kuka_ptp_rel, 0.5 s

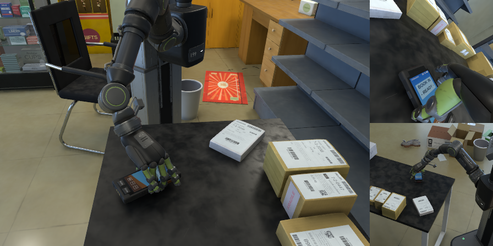R joints 149 33 -56 91 66 -44 -116, 373 -533 788, 0 -10 -99, 100 8 -1, 83, tips 21 1 113, 27 115 102, 5 85 116, -20 74 114, -30 98 91. Torso joints 634. Camera 726 -867 1268, -51 66 -55, 79 61 1

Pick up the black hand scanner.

PTP_REL {A1 1.16, A2 -4.99, A3 -3.24, A4 0.12, A5 -1.24, A6 -4.43, A7 4.27}
GRIP(67.3)
